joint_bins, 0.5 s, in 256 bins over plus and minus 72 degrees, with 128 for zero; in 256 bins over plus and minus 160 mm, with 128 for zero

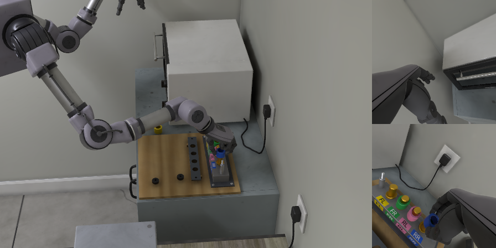R joints 11 39 84 28 -60 19, 528 -565 99, 1 0 -100, 94 -34 1, 26, tips 15 26 124, 22 67 125, 5 67 125, -12 43 56, -28 40 51. L joints 44 -13 97 -14 -103 -2, 616 192 328, 0 0 -100, -100 0 0, 96, tips 15 12 123, 26 -105 124, 5 -106 125, -16 -106 122, -40 -102 103. Torso joints 697. Base. Camera -442 -1766 1354, 45 66 -59, 82 -57 0

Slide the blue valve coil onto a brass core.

129 124 121 126 134 125 29 128 127 129 128 129 128 128 129 128 128 128 128 128 128 128 128 128 128 128 128 128 255 128 128 128 128 128 128 128 128 128 128 128 128 128 128 128 128 128 128 128
